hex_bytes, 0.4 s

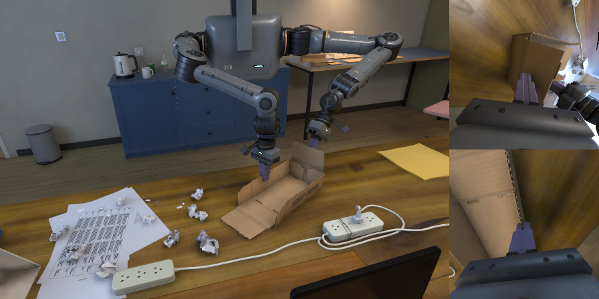R 121 563 875, -1 100 -2, -67 1 74, 2. L 297 513 942, -42 82 -39, -61 -57 -55, 0. Base. Camera 624, -2 45 89, 100 4 0

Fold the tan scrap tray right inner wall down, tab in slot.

800800800800800800FFD8127F48598078017FF930800800800
